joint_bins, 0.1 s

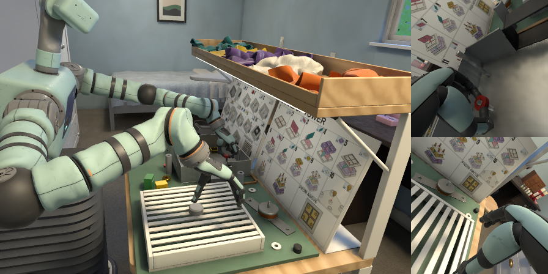R joints 10 85 16 115 92 -89 70, 488 -450 146, 0 0 -100, 97 -26 0, 81, tips 13 -10 103, 18 89 104, 3 90 105. L joints 86 25 -61 60 86 -59 19, 666 -40 39, 3 -4 -100, -67 74 -5, 9, tips 13 -24 91, 15 -52 92, 5 -38 53. Torso joints 158. Base. Camera 296 -978 521, 27 89 -37, 96 -27 4

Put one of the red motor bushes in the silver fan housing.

128 128 128 128 128 128 128 255 128 128 128 128 128 128 128 128 128 127 128 128 128 127 129 128 0 128 128 128 128 128 128 128 128 128 128 128 128 128
